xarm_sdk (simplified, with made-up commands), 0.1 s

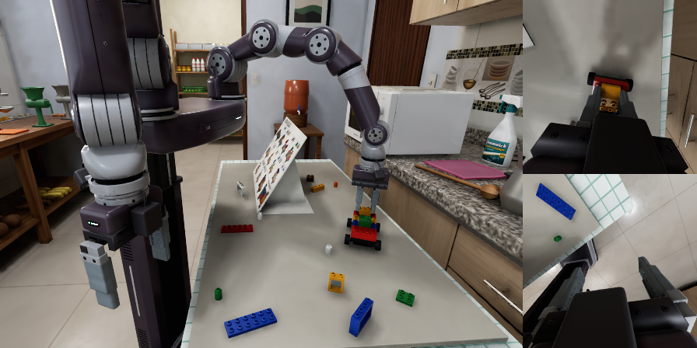R 206 -414 985, 0 0 -100, 0 -100 0, 94. L 527 140 887, 0 0 -100, 100 1 0, 31. Base. Camera 490 -665 1262, -32 88 -34, 94 35 1
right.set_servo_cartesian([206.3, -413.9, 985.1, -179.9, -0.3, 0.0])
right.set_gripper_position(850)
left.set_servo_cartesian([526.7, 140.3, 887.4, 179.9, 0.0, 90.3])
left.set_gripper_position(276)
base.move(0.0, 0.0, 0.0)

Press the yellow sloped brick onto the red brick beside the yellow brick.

right.set_servo_cartesian([206.6, -413.7, 985.0, -180.0, -0.2, 0.0])
left.set_servo_cartesian([526.8, 140.6, 884.7, 180.0, -0.1, 90.5])
left.set_gripper_position(195)
base.move(0.1, 0.0, 0.0)
